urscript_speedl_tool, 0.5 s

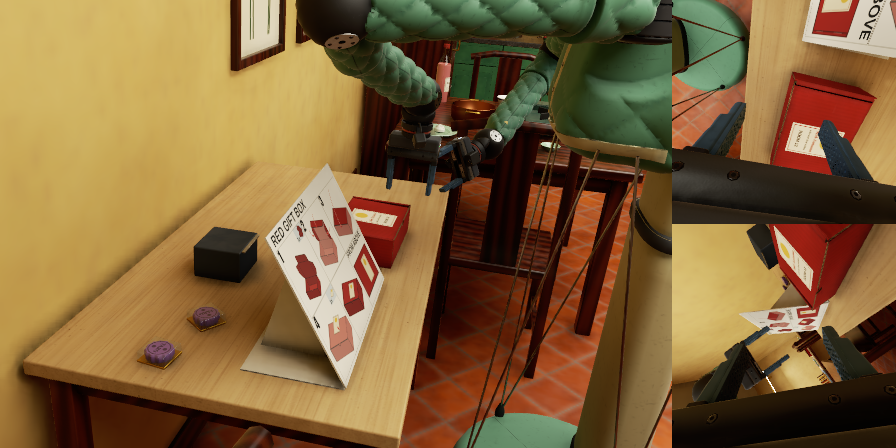R 304 519 1593, -71 22 -66, 38 92 -10, 80. L 197 488 1384, -2 100 0, -97 -2 26, 80. Base. Camera 696, 2 39 92, 100 -6 0

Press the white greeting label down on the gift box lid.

speedl(in_tool([-0.001, 0.000, 0.000, 0.00, 0.00, 0.00]), a=5) # right
rq_move(70) # right
speedl(in_tool([0.007, 0.000, 0.000, 0.00, 0.00, 0.00]), a=5) # left
rq_move(70) # left
set_base([0.000, 0.000, 0.000])
